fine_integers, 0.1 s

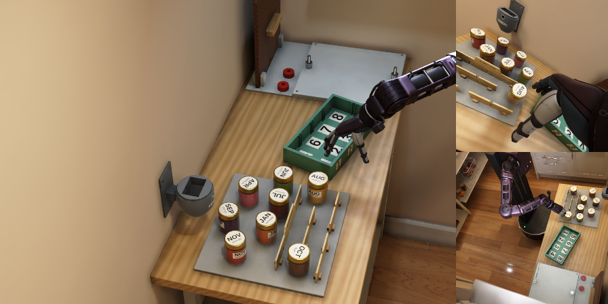R 456 -207 155, -8 17 -98, 100 5 -7, 81, tips 13 -10 103, 18 89 104, 3 90 105, -11 90 102, -24 88 86. Base. Camera 37 1151 1417, 37 -66 -66, -89 -45 -4
45646,-20680,15536,-20488,-21379,-1054,8060,1253,-1037,10329,1774,8901,10426,330,8964,10527,-1055,8993,10217,-2368,8786,8575,0,0,0

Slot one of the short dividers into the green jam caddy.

45606,-16313,13982,-19547,-22886,-817,8060,1252,-1034,10329,1776,8898,10428,329,8961,10529,-1056,8989,10218,-2368,8783,8577,-14,-21,1
